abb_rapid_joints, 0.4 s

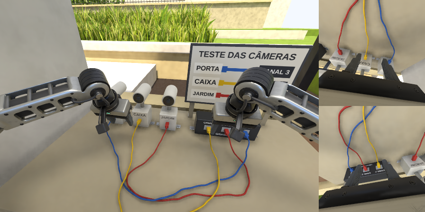R joints 71 40 -59 108 -119 102 -117, 499 -181 138, 37 -4 -93, 12 99 0, 60. L joints 82 45 -76 105 -116 82 -129, 535 178 135, 47 -5 -88, 12 99 1, 60. Torso joints 384. Base. Camera 130 7 442, 86 6 -50, 8 -100 0
T_ROB_R: MoveAbsJ [71.1,40.2,-59.4,107.7,-119.4,102.1,-117.2], vmax, fine, tool0;
T_ROB_R: g_MoveTo 59.8;
T_ROB_L: MoveAbsJ [82.1,45.4,-76.0,104.8,-115.5,81.9,-128.7], vmax, fine, tool0;
T_ROB_L: g_MoveTo 59.8;
Set_torso [384.2];
Set_base [0.0,0.0,0.0];

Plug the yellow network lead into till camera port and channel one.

Stop;
